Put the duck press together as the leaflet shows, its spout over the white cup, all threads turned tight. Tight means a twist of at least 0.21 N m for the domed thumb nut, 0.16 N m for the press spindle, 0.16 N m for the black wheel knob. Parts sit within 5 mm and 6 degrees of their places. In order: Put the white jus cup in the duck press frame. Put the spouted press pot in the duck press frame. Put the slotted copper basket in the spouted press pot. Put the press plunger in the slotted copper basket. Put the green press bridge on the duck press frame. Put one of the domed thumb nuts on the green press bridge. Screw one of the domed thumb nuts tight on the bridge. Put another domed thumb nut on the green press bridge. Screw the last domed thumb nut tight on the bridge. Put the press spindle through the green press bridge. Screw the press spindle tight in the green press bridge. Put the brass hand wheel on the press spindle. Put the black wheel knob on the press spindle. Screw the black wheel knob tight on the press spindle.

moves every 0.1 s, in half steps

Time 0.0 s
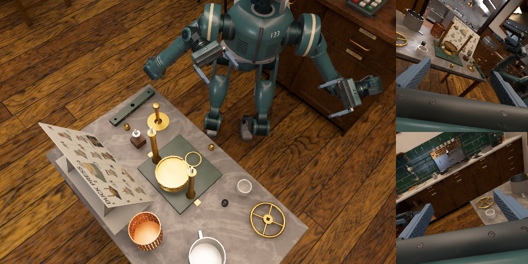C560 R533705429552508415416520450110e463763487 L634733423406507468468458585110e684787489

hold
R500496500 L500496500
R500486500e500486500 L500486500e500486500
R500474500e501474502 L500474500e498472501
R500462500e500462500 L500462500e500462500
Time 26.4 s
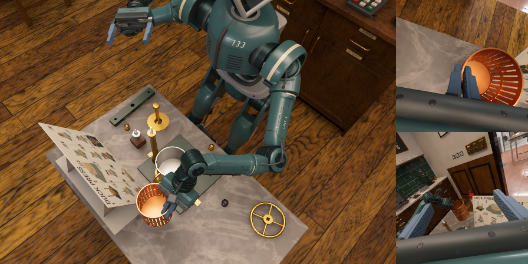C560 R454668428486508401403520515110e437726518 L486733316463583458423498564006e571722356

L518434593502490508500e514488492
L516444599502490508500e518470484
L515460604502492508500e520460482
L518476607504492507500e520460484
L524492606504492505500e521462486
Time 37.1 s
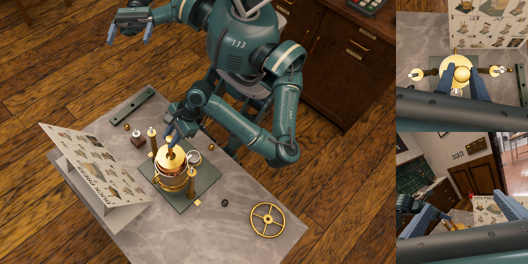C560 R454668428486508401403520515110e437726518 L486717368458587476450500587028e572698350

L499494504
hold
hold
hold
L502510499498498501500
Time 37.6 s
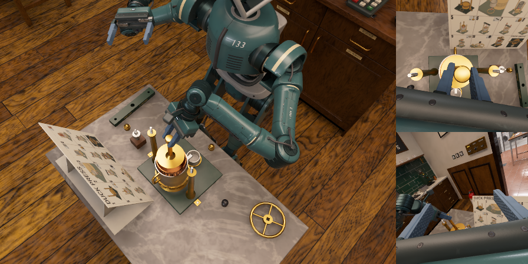C560 R454668428486508401403520515110e437726518 L486717368457587476450500587028e571698350

L500524500498498499500
L501526502
L502524501
L502532501
L502544501
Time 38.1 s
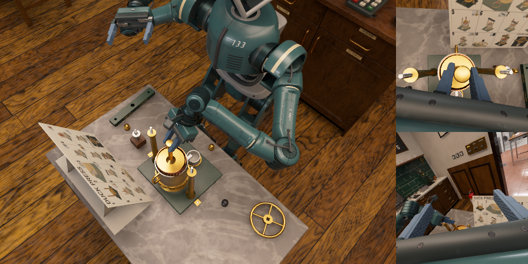C560 R454668428486508401403520515110e437726518 L486727368458587475449501586028e573702351

L501552502
L501556502
L501558502
L502560501
L502554499
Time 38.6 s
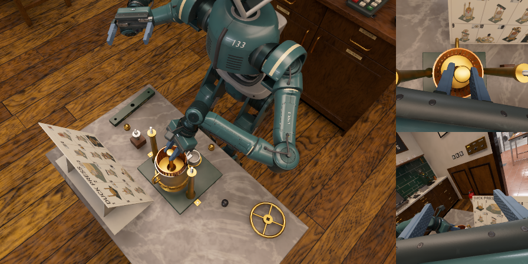C560 R454668428486508401403520515110e437726518 L486744368458587475449501586028e576710351

L502550501
L502538501
L501524502
L500506500
hold
hold
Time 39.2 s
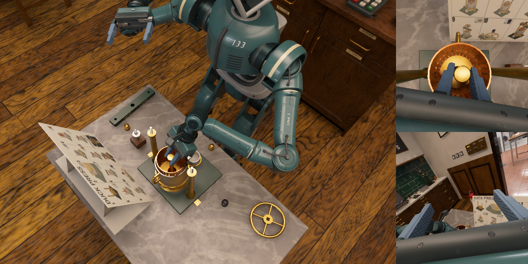C560 R454668428486508401403520515110e437726518 L486752368458587475449501586028e577714352

L501502502499500498517
hold
hold
hold
R494510500502500499500 L502492501
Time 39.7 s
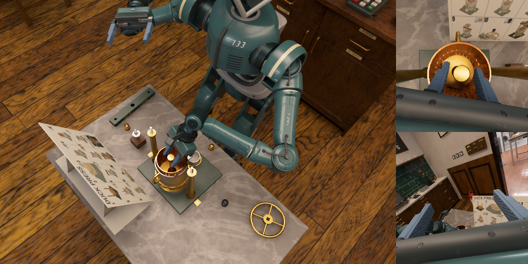C560 R454668428486508401403520515110e437726518 L486752368459587474449501586045e577714352

R480526502506502498500 L507474504
R462546505512504497462 L511460509500498500512
R445570505517506495500 L518458518502494499500e498476494
R438590509523508493500 L527466536502490499500
R441600513529510492500 L538478560502484499500
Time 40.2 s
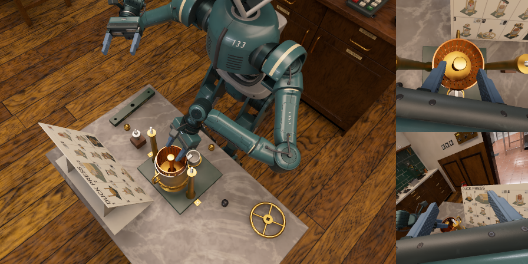C560 R444681429484518403404521520090e442731528 L489744372459588474447501585057e576710351

R451602516531512491500 L544502573502480499500
R458606520533512491500 L545532570503474497500
R467606524535514490500 L543558563503470497500
R476606526537514490500 L541574557503468497500e470522513
R485602527535512490500 L542580553503468497500e471502506
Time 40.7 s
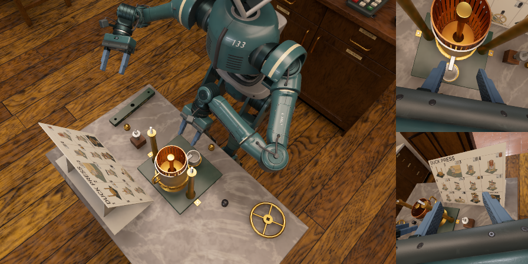C560 R432713436476551418410521539072e447732539 L502753391469589466427500568057e569716354

R492604529535512490500 L547584547503466497500e469498507
R497602532535512490500 L552580545506466498500e469500509
R502604535537512492500 L562576543506468498500e470500511
R507604540537512490500 L570568540503472497500e471500508
R512604542535512490500 L573560537503474497500e472504512
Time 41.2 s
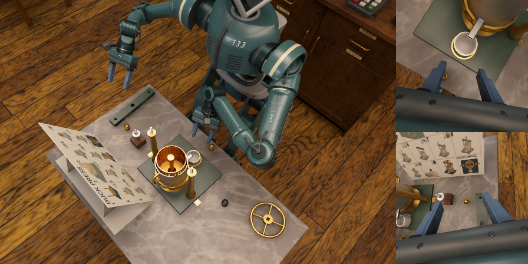C560 R432742445474577442417513555072e450732544 L518774403481590461410500543057e561716357

R516606543533512491500 L567550531504480499500e487518514
R518604543531512491500 L550534523502488499500e501528510
R520602542527510492500 L531520514501492498500
R518600541523508493500 L514508506
R516588535519506495500 L502502501500500500500
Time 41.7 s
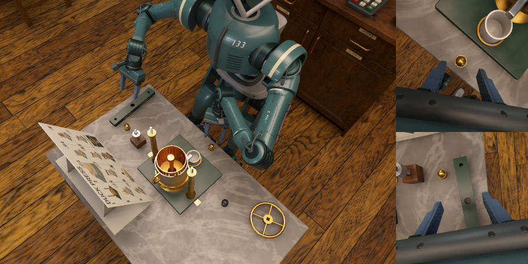C560 R437768456476591466424504564072e455736548 L530782408487591460405500532057e560721359

R513564525513504496500 L500500500
R508538514508504498500
R504514505
hold
R500500500
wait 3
L499502498
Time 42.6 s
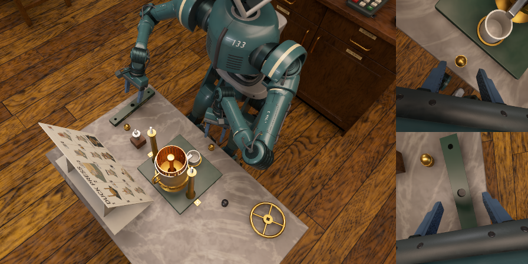C560 R439780461478594475426500567072e457737549 L530783408486591460405500533057e560721359

hold
L499500498
hold
hold
R496518495500498500500
R493536490
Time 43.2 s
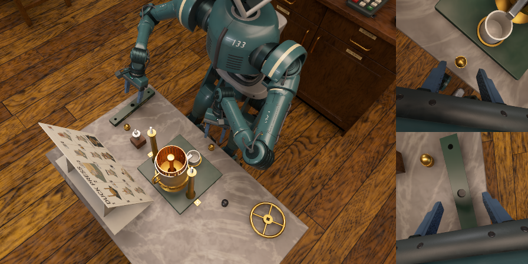C560 R439782460478594475425500567072e457738548 L530783408486591460405500533057e560721359

R492544488500498500500
R493546490501498502500
R493544490
R494538493500500500460
R496526495500500500460
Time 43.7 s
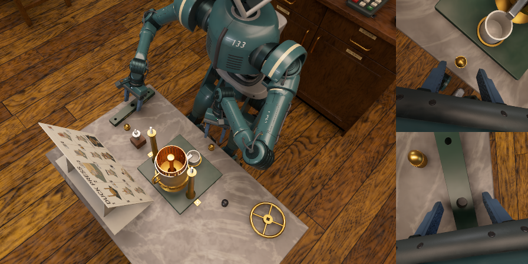C560 R437794457478594475425500566070e460743545 L530783408486591460405500533057e560721359

R498514499500500500460
hold
R500500500
hold
hold
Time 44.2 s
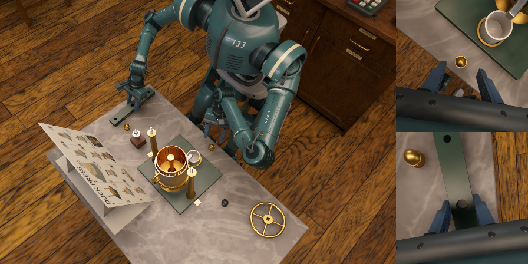C560 R437796457478594475425500566040e460743545 L530783408486591460405500533057e560721359

hold
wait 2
R500480500500496500500
R503456497500492500500
R515422485499484502500
R529398477497474503500
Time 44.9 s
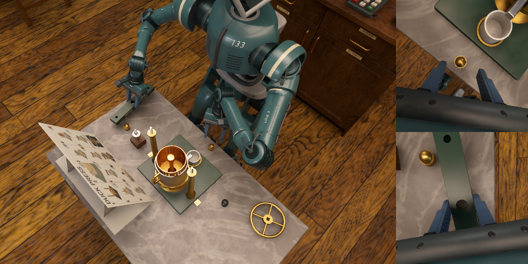C560 R438789456480595474420500560040e458741545 L530783408486591460405500533057e560721359

R542390473496466501500
R547398468499464502500
R552412462499464502500
R555420459496464501500
R555424459496464501500
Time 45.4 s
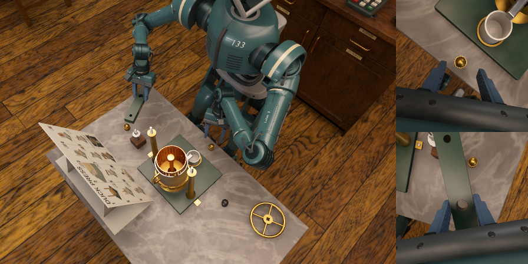C560 R453763446491595469404500527040e450739535 L530783408486591460405500533057e560721359

R554430457498464501500
R556430455498464501500e467484426
R556432455496464501500e457458431
R555432453496464501500e453440430
R555432451498464501500e458438425
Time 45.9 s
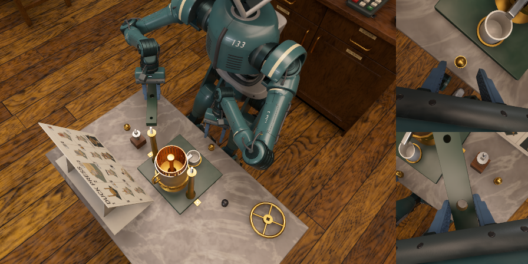C560 R468747434502594467400500492040e440732515 L530783408486591460405500533057e560721359

R553428443498464499500e468436416
R553428437498464499500e477434411
R551432431498466501500e486432408
R550434428498468501500e502444404
R548438420498470499500e518458401
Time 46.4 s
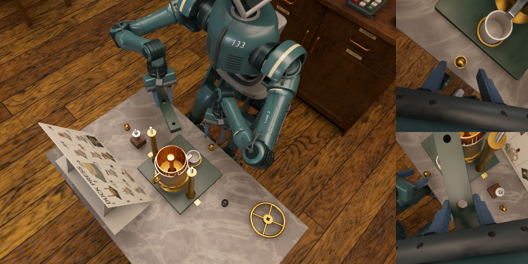C560 R482731415514595471409500459040e436715489 L530783408486591460405500533057e560721359

R546446414498472499500e527464405
R543454409496474501500e534464409
R540460407496476501500e539464416
R537466404498480499500
R537470402498482499500
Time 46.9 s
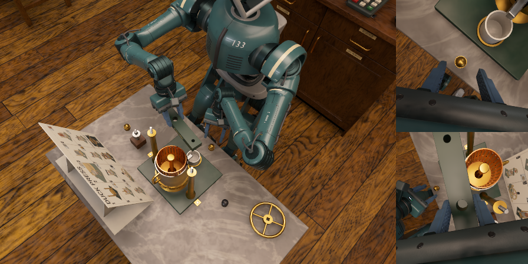C560 R493723389520595475421501438040e446705463 L530783408486591460405500533057e560721359

R533472403498484499500
R531476410498488499500
R525480428496492499500
R517482451
R506484476498500499500
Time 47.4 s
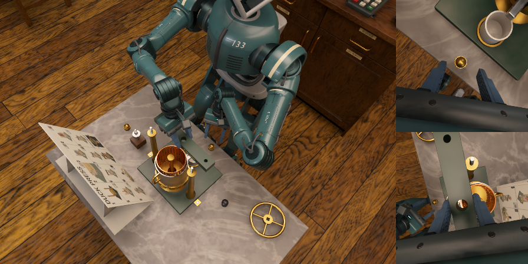C560 R500720370523594476428500431040e460697448 L530783408486591460405500533057e560721359

hold
hold
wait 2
R501490502
hold
R501488502
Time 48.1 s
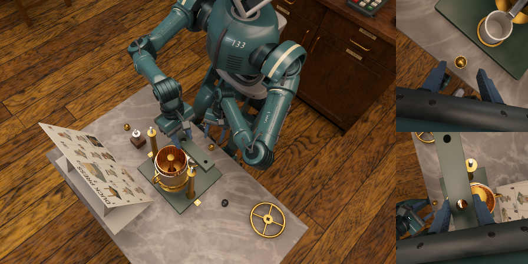C560 R500720369523594476427500431040e461696447 L530783408486591460405500533057e560721359

hold
hold
R501490504
hold
R490492501
R471498500
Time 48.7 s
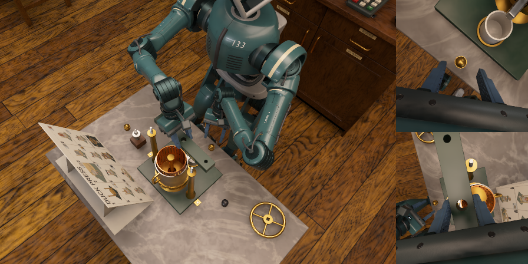C560 R499720369523594476427500431040e461696447 L530783408486591460405500533057e560721359

R456502498498498501500
R449506498
R461510501
R480514502
R499516502
